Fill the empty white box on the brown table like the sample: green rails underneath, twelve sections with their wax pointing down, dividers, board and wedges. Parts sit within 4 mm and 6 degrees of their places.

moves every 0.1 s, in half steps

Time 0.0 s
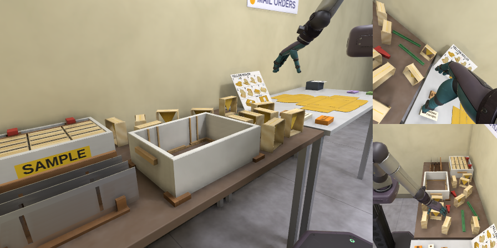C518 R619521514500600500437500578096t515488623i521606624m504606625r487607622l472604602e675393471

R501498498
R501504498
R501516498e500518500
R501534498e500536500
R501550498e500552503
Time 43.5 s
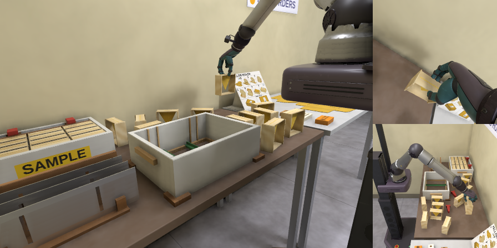C518 R550524542497600502442496581034t515522624i524571625m506571625r490542556l478541551e601421456

R452498345495498503500
R452498345496498505500
R450500346496498505500
R453500346495498506500
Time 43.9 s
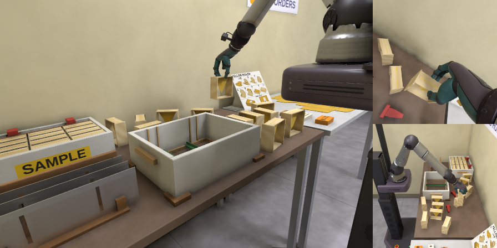C518 R541524516494600501441496581034t515522624i524571625m506571625r490542556l478541551e598411444

R450500346
R453498346495498506500
R453498346
R453500346493498505500
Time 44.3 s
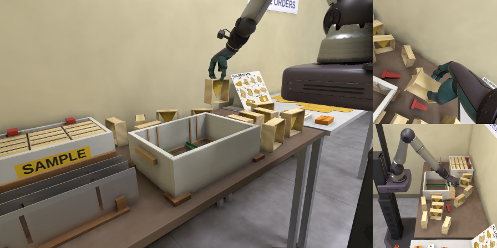C518 R532524489491600498441496580034t515522624i524571625m506571625r490542556l478541551e594404433

R452500348
R452500348495498506500
R452498348
R453498346495500506500e470484427
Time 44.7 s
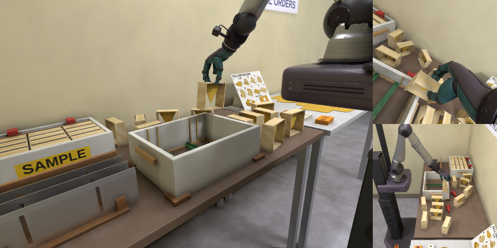C518 R523524463488599496440496580034t515522624i524571625m506571625r490542556l478541551e586399419

R453498346496498505500
R455500347496498505500
R455500347496498505500
R455500347495498503500
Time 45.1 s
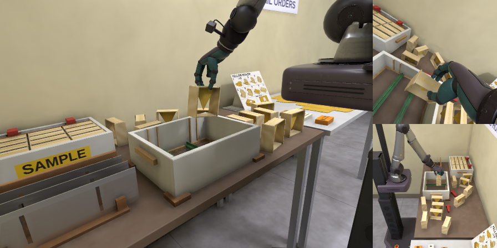C518 R513524437485599494440496580034t515521624i524571625m506571625r490542556l478541551e582398408

R453498346495498503500t499512498r500501500l500501500
R452498348496498505500
R454500352
R458502358
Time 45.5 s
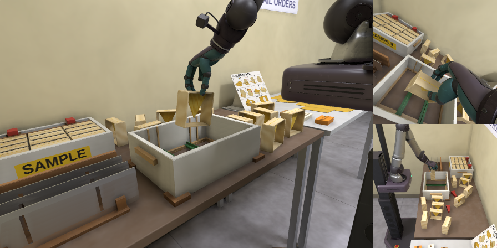C518 R504524410483598492439496579034t514521624i524571625m506571625r490543556l478542551e576399402

R464504376497500500500
R473506403
R484506436
R492504467
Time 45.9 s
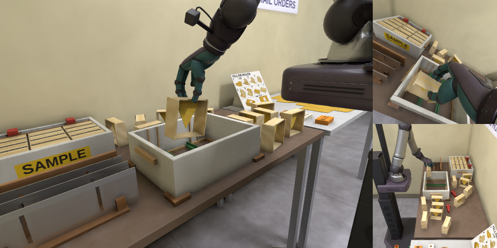C518 R499525392483598491439497579034t514521624i524571625m506571625r490543556l478542551e568401399

Rt502512498
hold
hold
hold
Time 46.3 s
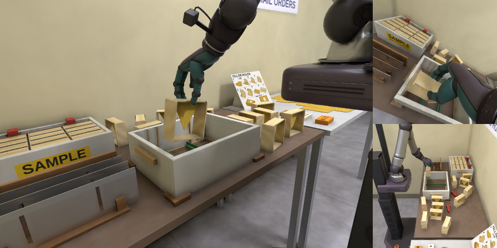C518 R498526391483598491439497579034t515521625i524571625m506571625r490543556l478542551e567402399

hold
R503500503
R505500504
hold
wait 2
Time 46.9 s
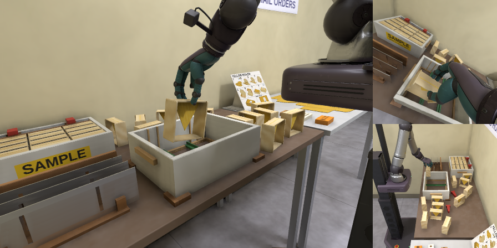C518 R498526391483598490439497579034t515521625i524571625m506571625r490543556l478542551e567402399

R504512501499500502500
R504530501497498503500
R503556500
R501574498
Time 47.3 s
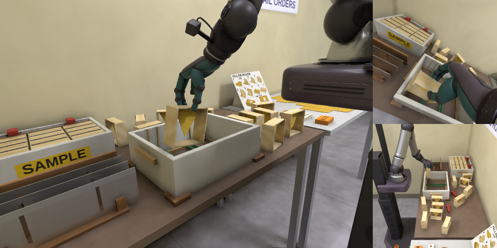C518 R498532391482598489438497579034t515521625i524571625m506571625r490543556l478542551e562404399

R498586496
R497590495
R495586496
R498576496
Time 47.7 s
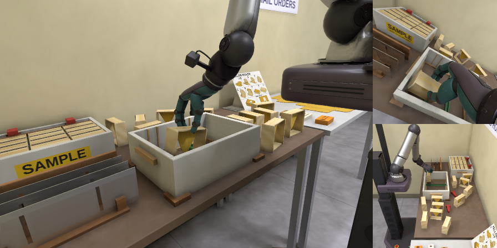C518 R497547390482598489438497579034t515521625i524571625m506571625r490543556l478542551e546414400

R500560497
R501542498500500500500
R495528496502500491500
R489518491504500483500
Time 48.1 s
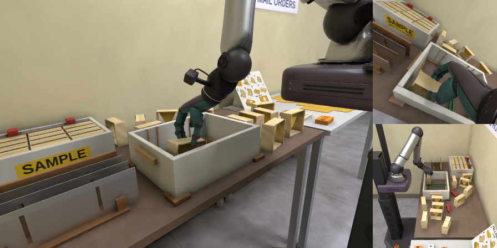C518 R497555390485598490438499579034t515521625i524571625m506571625r490543556l478542551e538422400

R483512486507500477500
R482510484507500474500
R485506490502500476500
R488504492497500479500
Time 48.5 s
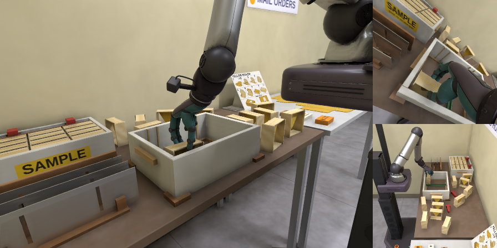C518 R494557388499600493439505579034t515521625i524571625m506571625r490543556l478542551e537423398

R495504496496498486500
R498504496
hold
R501500498
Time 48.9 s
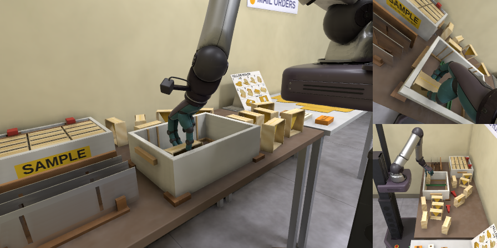C518 R493558387504600491438509578034t515521625i524571625m506571625r490543556l478542551e536424399

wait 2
Rt500506499i500497500m500497500
R503496500t500501500i500500501m500499500
Rt500498500i500502500m500502500
Rt500496500i500503500m500503500
hold
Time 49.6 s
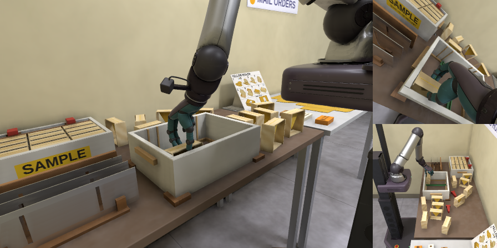C518 R493557387504600491438509578040t515518625i524574626m506574626r490543556l478542551e536423399

Ri500502500m500502500
Rr500500501l500500501
hold
R509488511500504500500t500498500i500503500m500503500r500499502l501498503
R519472527500510500500r500497504l500499503
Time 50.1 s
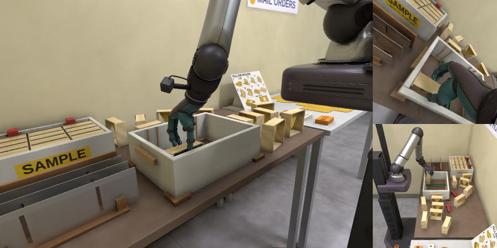C518 R494556388504600491439509579045t515516625i524576626m506576626r490542558l478541553e537423399

R540460555501518498500r500497504l501498505
R560462586501524498500r500499506l500500503
R578472612503530500500r500501504
R586482627504534498500r500501503l500500502
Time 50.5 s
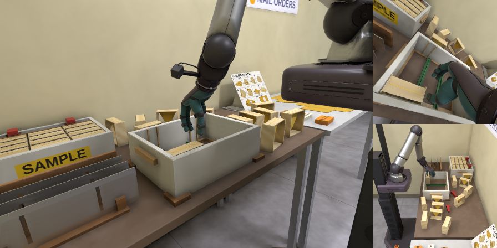C518 R504551403503600492451509587047t515516625i524578626m506578626r490540564l478541557e544416404

R591488631504538498500r500500502
R591494634504540498500
R592496635504542498500
R594498633504544498500l501499501
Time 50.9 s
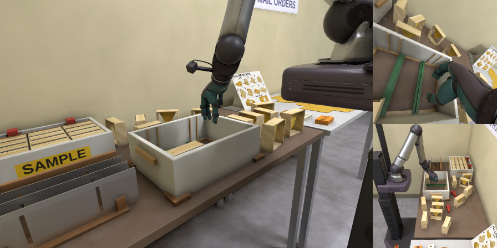C518 R519550426502600493474507596047t515516625i524578626m506578626r490540566l478540559e551412411

R594498633504544498500
R594500633504544498500
R594500633504546498500
R594498633504546498500
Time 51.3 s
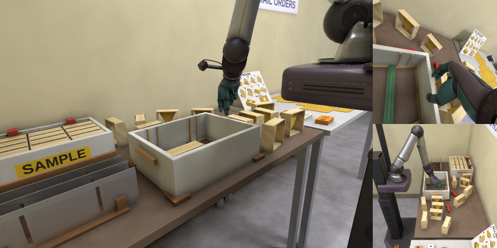C518 R535550449501600494500506600047t515516625i524578626m506578626r490540566l479539559e557411419

R592498635504546498500
R592498635504546498500
R592498635504546498500
R594498633504546498500
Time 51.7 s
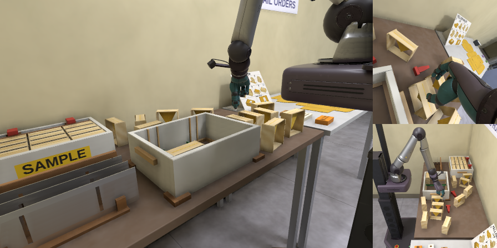C518 R550550473501600496528504596047t515516625i524578626m506578626r490540566l479539559e561412428

R594498633506546500500
R594498633506546500500
R592500632505546497500
R591498634505544497500
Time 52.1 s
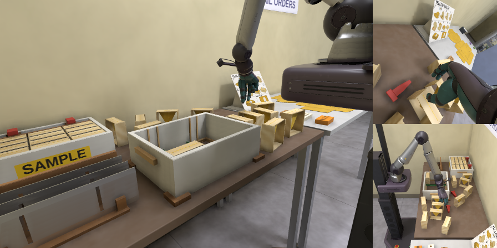C518 R566550496501600498553501585047t515516625i524578626m506578626r490540566l479539559e566416439

R591498634504544498500
R591498634504542498500
R591498634504542498500
R592498632504540498500
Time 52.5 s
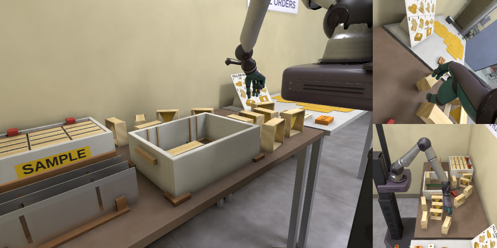C518 R582550519502600500573499569047t515516625i524578626m506578626r490540566l479539559e574422452

R589498630506536500500
R586500624506534500500e547558565
R575500607503528500500e540556555
R557498584503522500500
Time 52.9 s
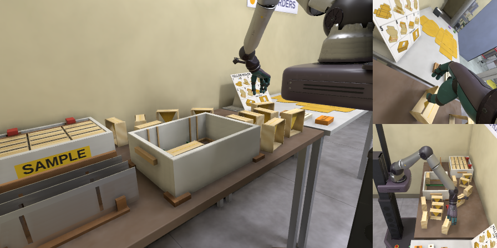C518 R596550540502600501584498554047t515516625i524578626m506578626r490540566l479539559e583432463

R538498554503514500500
R521498528
hold
R503498500
